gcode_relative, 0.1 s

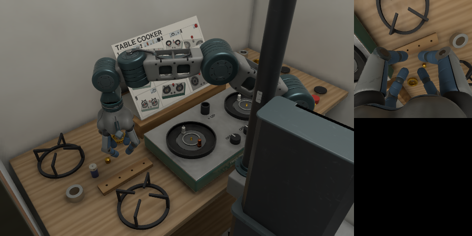R -286 494 161, 0 0 -100, -26 97 0, 37, tips 0 -28 158, 28 0 157, 0 28 158, -28 0 157. Base. Camera -646 -106 832, 55 54 -64, 69 -73 -2

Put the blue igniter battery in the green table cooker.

G91 G1 X0.1 Y0.6 Z0.2 A0.0 B0.0 C0.0 S36.7
M100 (base) -11.9 0.0 0.5
